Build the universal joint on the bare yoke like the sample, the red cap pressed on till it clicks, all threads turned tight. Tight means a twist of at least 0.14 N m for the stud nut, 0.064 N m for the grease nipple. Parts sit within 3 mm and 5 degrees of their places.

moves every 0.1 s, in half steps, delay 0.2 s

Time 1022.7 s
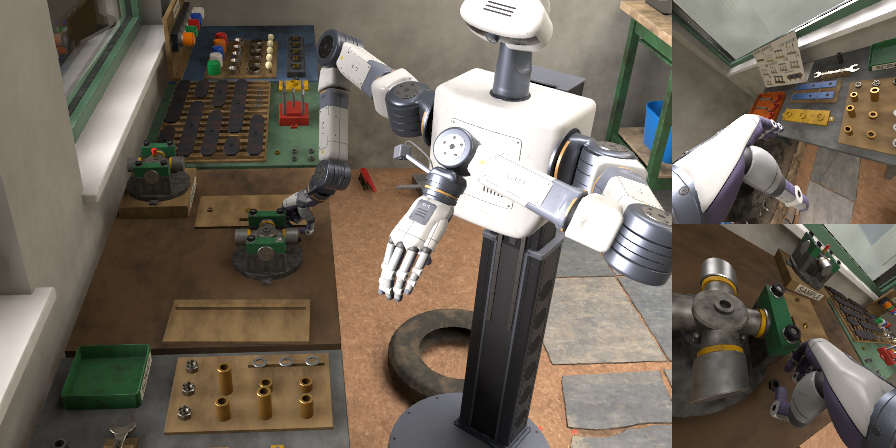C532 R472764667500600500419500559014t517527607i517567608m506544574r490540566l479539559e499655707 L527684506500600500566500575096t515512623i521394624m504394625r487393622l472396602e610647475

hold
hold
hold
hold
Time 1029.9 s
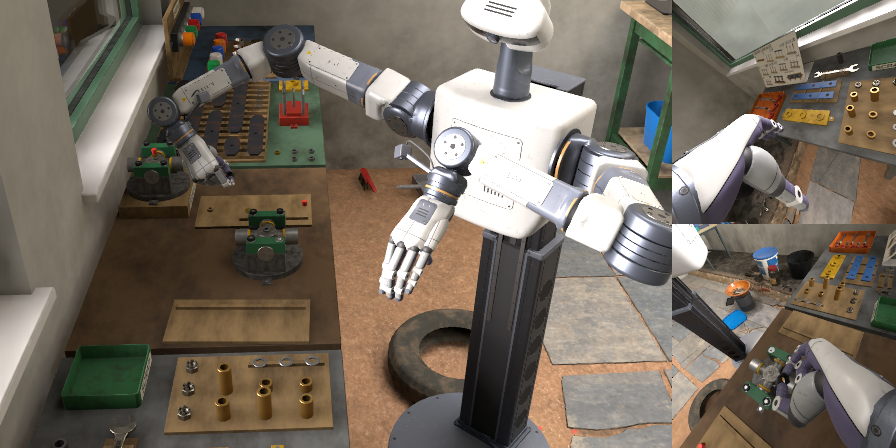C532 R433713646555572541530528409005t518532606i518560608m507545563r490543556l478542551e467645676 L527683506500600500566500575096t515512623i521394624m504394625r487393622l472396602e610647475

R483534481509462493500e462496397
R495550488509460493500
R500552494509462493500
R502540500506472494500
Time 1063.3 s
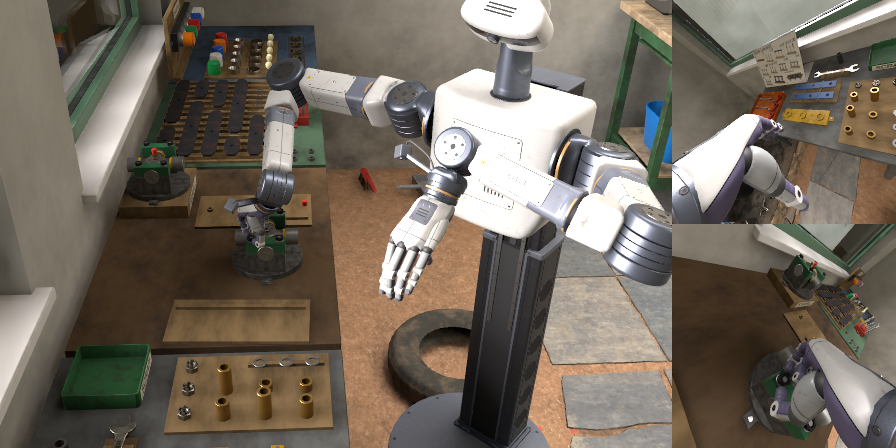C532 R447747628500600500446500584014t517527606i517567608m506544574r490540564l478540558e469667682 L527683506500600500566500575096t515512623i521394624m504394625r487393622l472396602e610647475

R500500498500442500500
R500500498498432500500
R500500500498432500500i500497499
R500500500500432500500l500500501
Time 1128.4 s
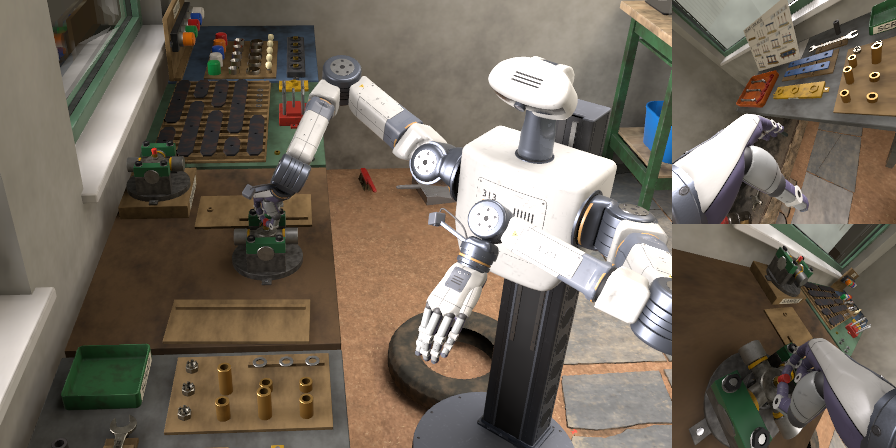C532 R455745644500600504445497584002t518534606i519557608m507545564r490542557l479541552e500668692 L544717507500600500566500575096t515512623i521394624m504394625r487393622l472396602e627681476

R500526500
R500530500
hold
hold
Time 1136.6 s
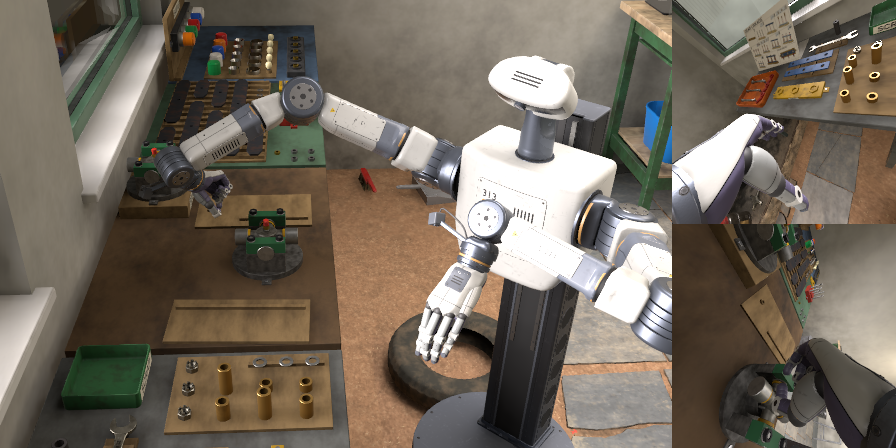C532 R428731642550587502495500600006t518532607i518562608m506544575r490541566l478539559e477663645 L544717507500600500566500575096t515512623i521394624m504394625r487393622l472396602e627681476

R571440487e546432522
R575446488e551434518
R569452487e544448521
R553464490e533466519
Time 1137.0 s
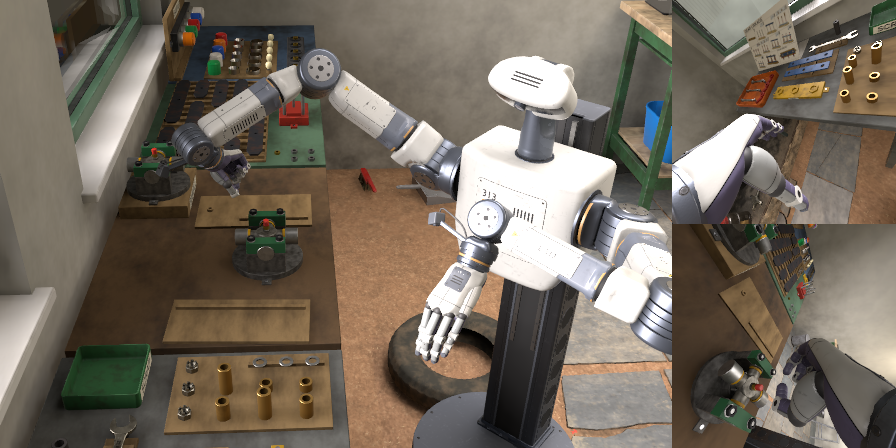C532 R441717640549587503495500600006t518532607i518562608m506544575r490541566l478539559e486649650 L544717507500600500566500575096t515512623i521394624m504394625r487393622l472396602e627681476

R533478494
R514490497
hold
hold
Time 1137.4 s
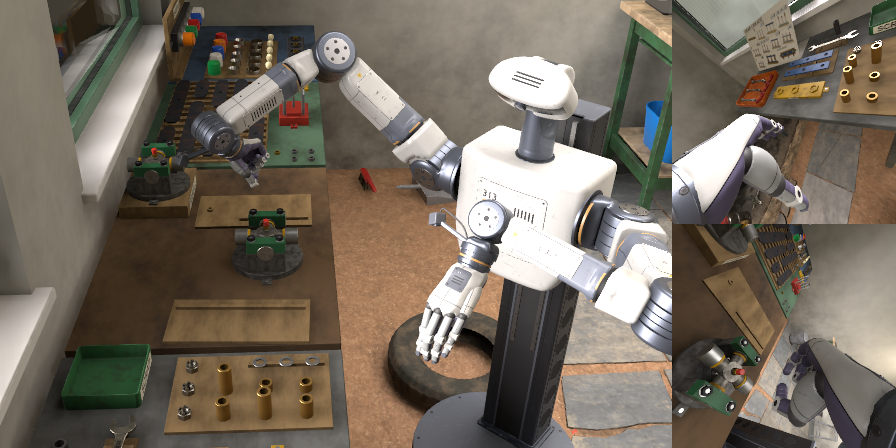C532 R451710638550587503495500600006t518532607i518562608m506544575r490541566l478539559e494640654 L544717507500600500566500575096t515512623i521394624m504394625r487393622l472396602e627681476

hold
R500482502498492504500
R502460504497482508500
R505432512497468516500
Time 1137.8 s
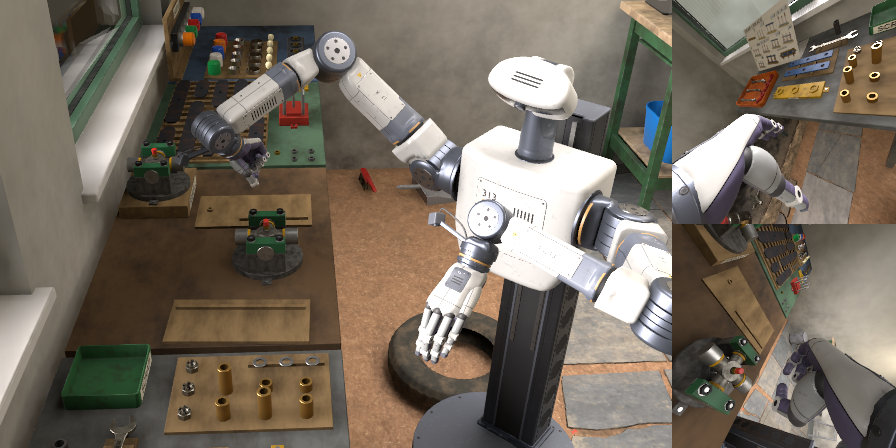C532 R452710638550587503495500600006t518532607i518562608m506544575r490541566l478539559e494640654 L544717507500600500566500575096t515512623i521394624m504394625r487393622l472396602e627681476

R506416523496458522500
R507428545494452524500
R507454569490450523500
R505484589488450521500
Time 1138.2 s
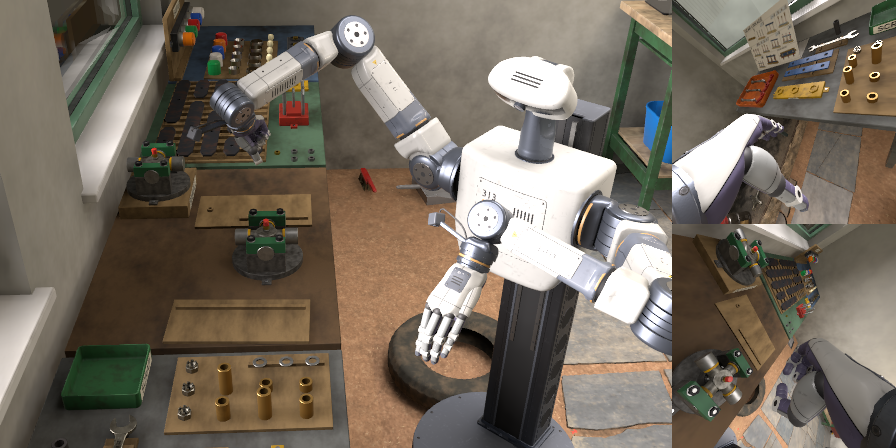C532 R452696642536592511470500595006t518532607i518562608m506544575r490541566l478539559e504634661 L544717507500600500566500575096t515512623i521394624m504394625r487393622l472396602e627681476

R505508595486450521500e591538623
R504540575484450521500e586554613
R506570549482448521500e579568600
R504596526481446519500
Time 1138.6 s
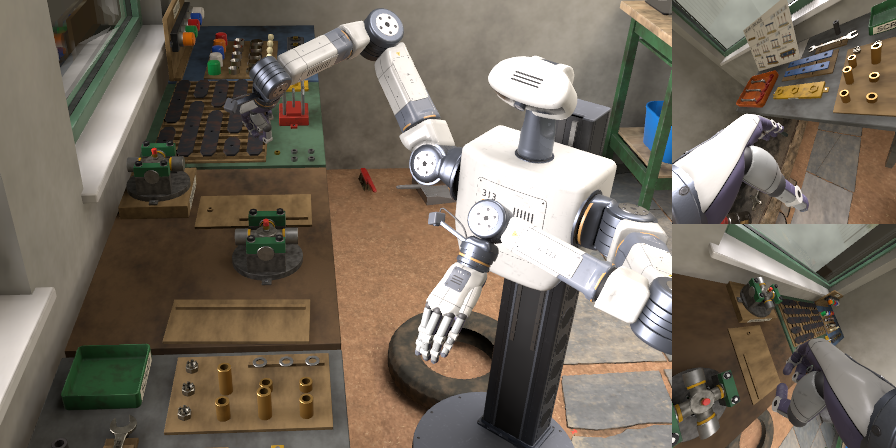C532 R452694660517598512437501577006t518532607i518562608m506544575r490541566l478539559e522637685 L544717507500600500566500575096t515512623i521394624m504394625r487393622l472396602e627681476

R501610514479448516500
R501616510477448514500
R503618508475448512500
R503616510473448510500
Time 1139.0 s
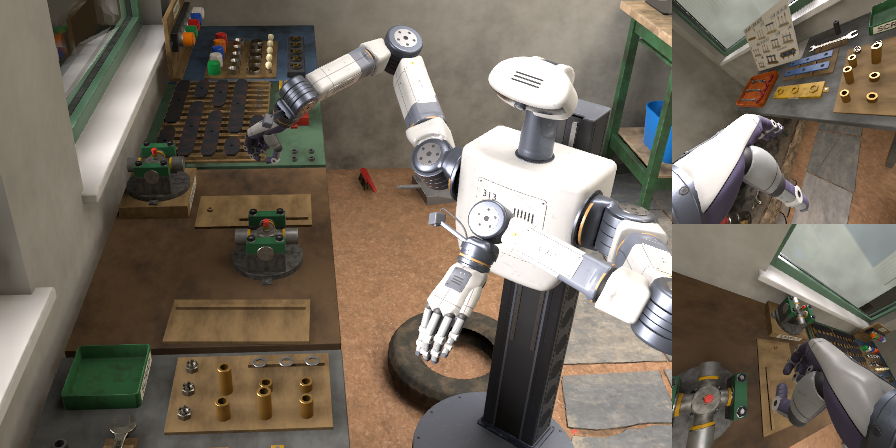C532 R452715665501600501412501547006t518532607i518562608m506544575r490541566l478539559e537653704 L544717507500600500566500575096t515512623i521394624m504394625r487393622l472396602e627681476

R501616510473448506500
R499606512478456504500
R497594512482464503500
R497564508488478501500
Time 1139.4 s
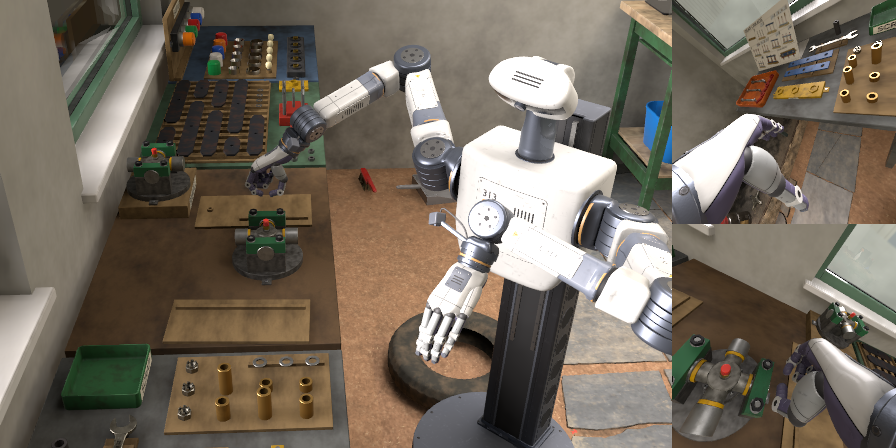C532 R453740666499598481400501509006t518532607i518562608m506544575r490541566l478539559e546668713 L544717507500600500566500575096t515512623i521394624m504394625r487393622l472396602e627681476

R498536504494490502500
R500514502
hold
hold
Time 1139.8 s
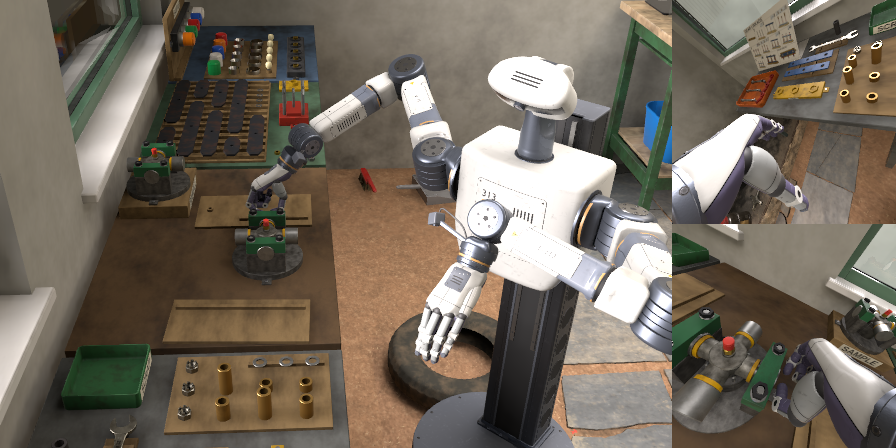C532 R452752666501596474400500495006t518532607i518562608m506544575r490541566l478539559e545675715 L544717507500600500566500575096t515512623i521394624m504394625r487393622l472396602e627681476

hold
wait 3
R500506500
R500512498
R500514494
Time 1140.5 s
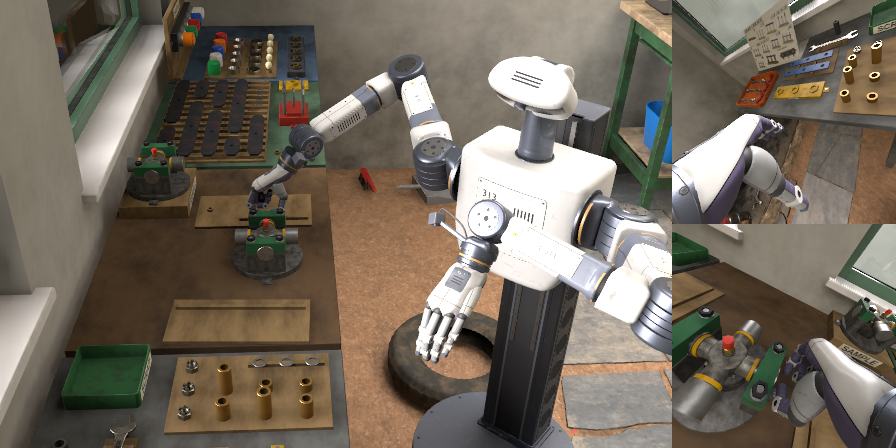C532 R453752667501597474400500495006t518532607i518562608m506544575r490541566l478539559e545675715 L544717507500600500566500575096t515512623i521394624m504394625r487393622l472396602e627681476

R501512492
R501508492502500498500
R501502492
R500500494500500500500
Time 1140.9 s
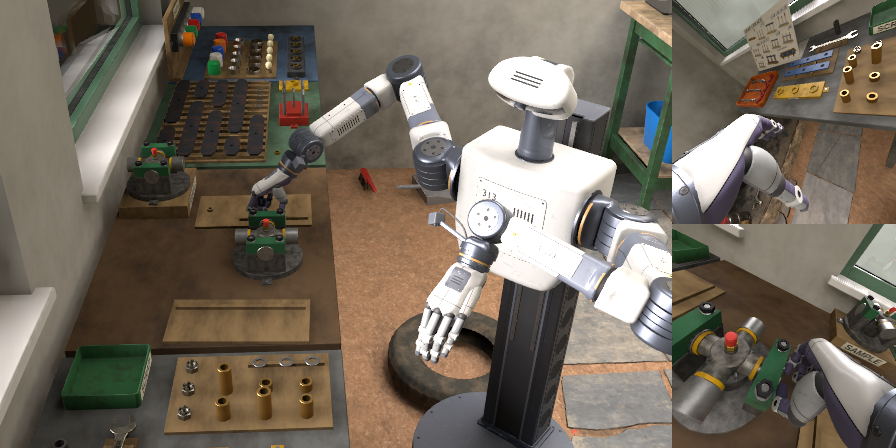C532 R453755665501597474400500495006t518532607i518562608m506544575r490541566l478539559e544676715 L544717507500600500566500575096t515512623i521394624m504394625r487393622l472396602e627681476

hold
hold
R502500502
R502500506
R499500508
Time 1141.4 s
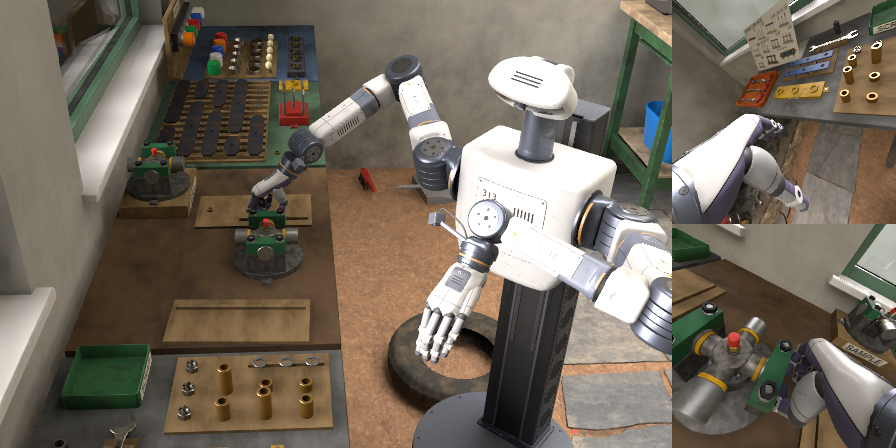C532 R453755665501597474400500495006t517532607i518562608m506544575r490541566l478539559e543675714 L544717507500600500566500575096t515512623i521394624m504394625r487393622l472396602e627681476

R499500508
hold
hold
hold
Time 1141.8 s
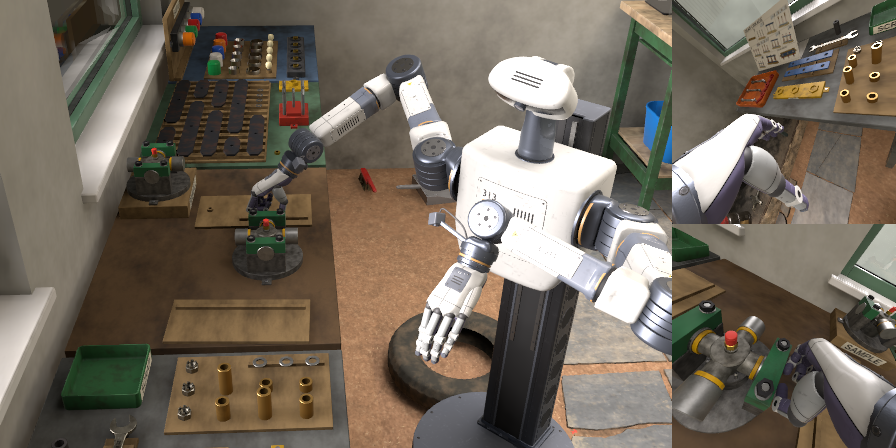C532 R453755666501597474400500495006t518532607i518562608m506544575r490541566l478539559e543675714 L544717507500600500566500575096t515512623i521394624m504394625r487393622l472396602e627681476

R499500508t499488501i498512500
R499498516t498483502i498518501
R498488526i498515501
R498474530t499493500
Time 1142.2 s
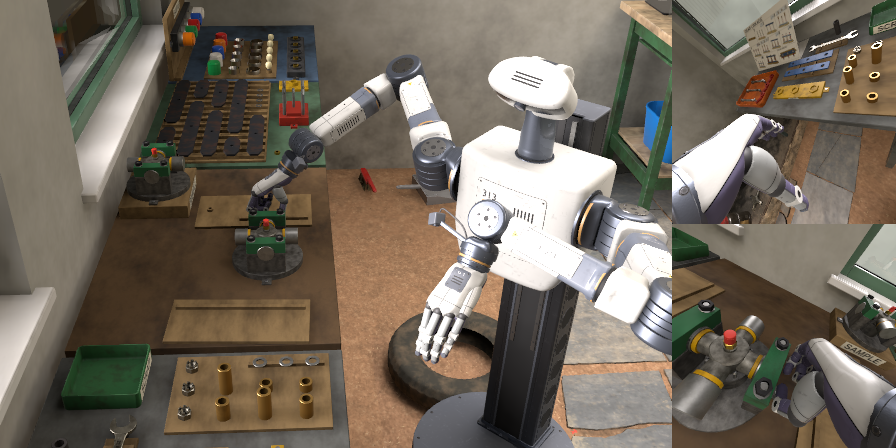C532 R453755667501597474400500495010t517529607i518565608m506544575r490541566l478539559e544675714 L544717507500600500566500575096t515512623i521394624m504394625r487393622l472396602e627681476

R498448522
R499426512
R502410504t500499500
R506406498e528488498
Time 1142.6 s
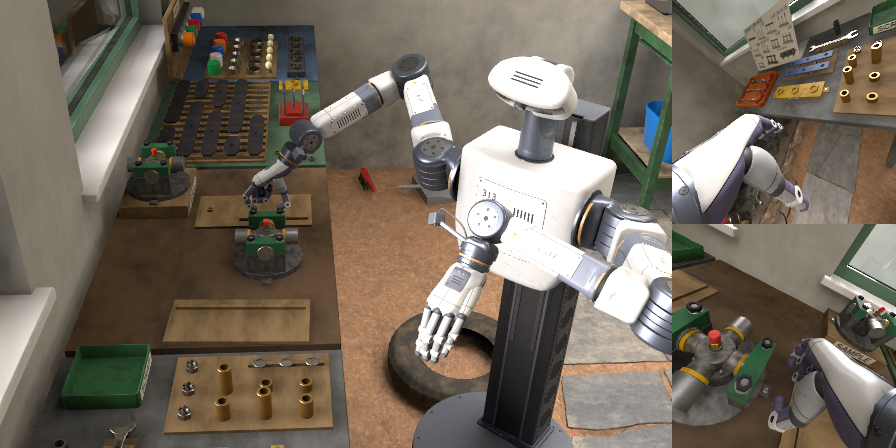C532 R452749672501597474400500495032t516515608i516580609m506544575r490541566l478539559e548674715 L544717507500600500566500575096t515512623i521394624m504394625r487393622l472396602e627681476

R521412492
R537422485e544498499
R548438480e543556513
R550452480e528614522
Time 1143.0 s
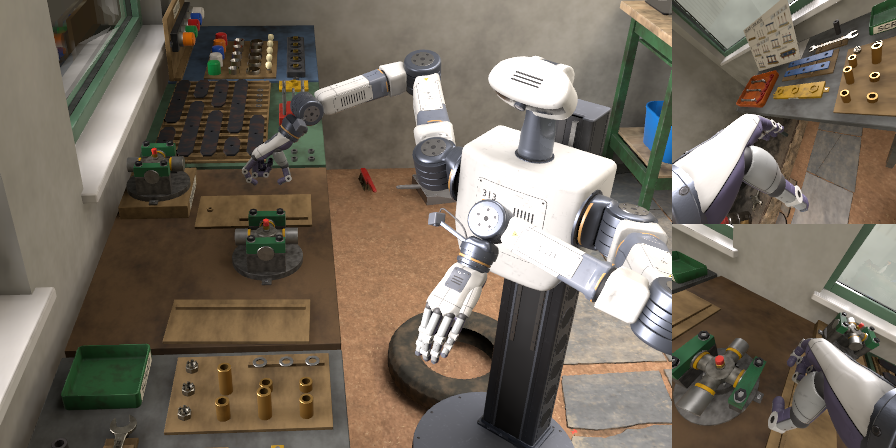C532 R454730672501597474400500495032t516514608i516580609m506544575r490541566l478539559e554671714 L544717507500600500566500575096t515512623i521394624m504394625r487393622l472396602e627681476

R552458482e517622517
R556456478e503606508
R560454475e500580502
R548462480e496550500
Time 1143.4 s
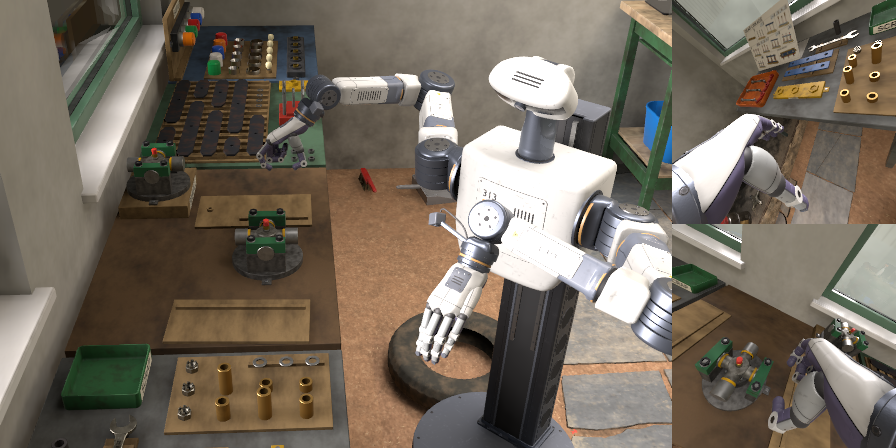C532 R465718668501597474400500495032t516514608i516580609m506544575r490541566l478539559e562688717 L544717507500600500566500575096t515512623i521394624m504394625r487393622l472396602e627681476

R531476486e494528500
R515490493e492516499
hold
hold
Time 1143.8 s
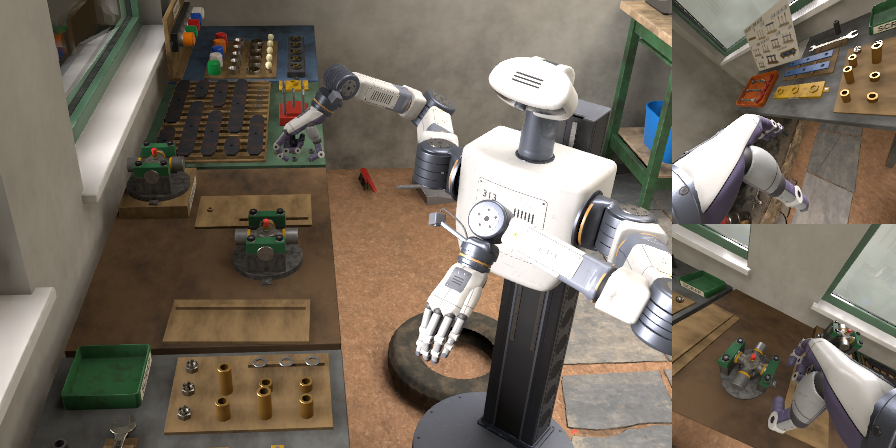C532 R475710663501597474400500496032t516514608i516580609m506544575r490541566l478539559e562701717 L544717507500600500566500575096t515512623i521394624m504394625r487393622l472396602e627681476

hold
hold
hold
hold
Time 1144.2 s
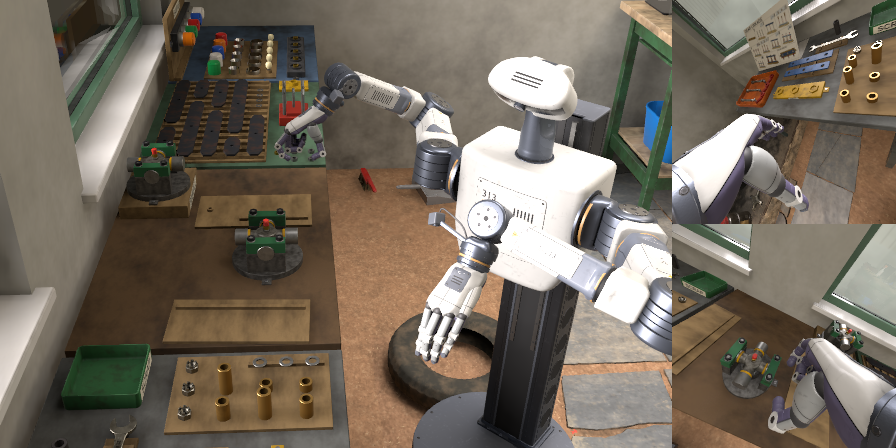C532 R476710663501597474400500495032t516514608i516580609m506544575r490541566l478539559e561702717 L544717507500600500566500575096t515512623i521394624m504394625r487393622l472396602e627681476

hold
hold
hold
hold
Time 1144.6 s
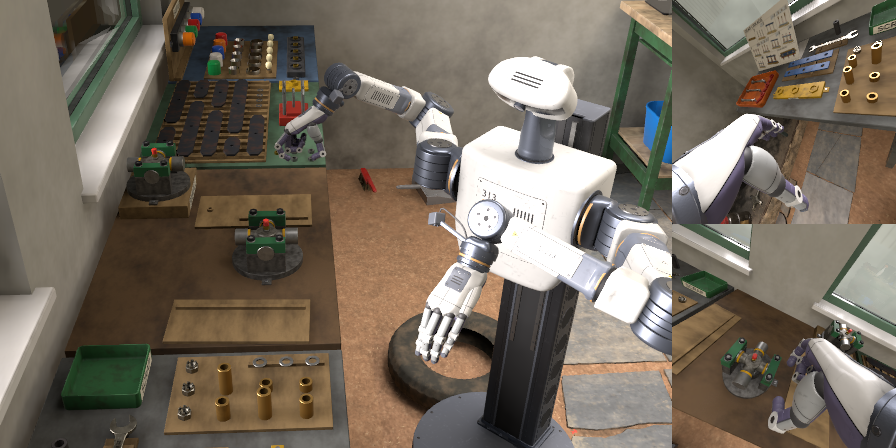C532 R476710663502597474400500495032t516514608i516580609m506544575r490541566l478539559e561702717 L544717507500600500566500575096t515512623i521394624m504394625r487393622l472396602e627681476

hold
hold
hold
hold
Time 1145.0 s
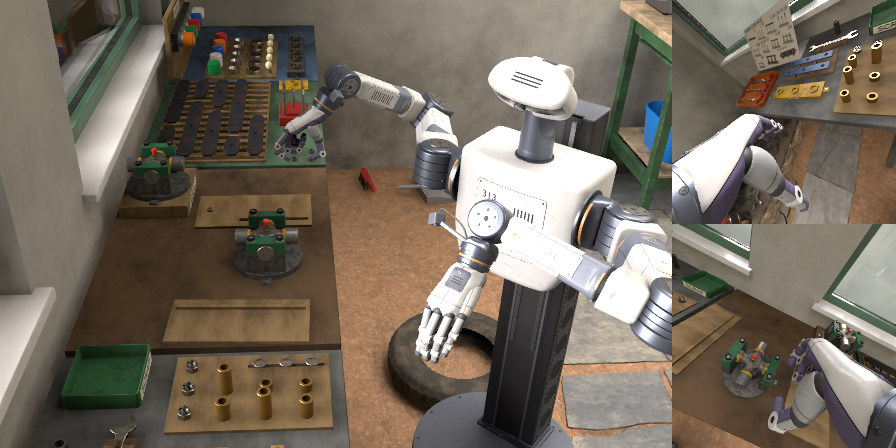C532 R476710663502597474400500495032t516514608i516580609m506544575r490541566l478539559e561702717 L544717507500600500566500575096t515512623i521394624m504394625r487393622l472396602e627681476

done
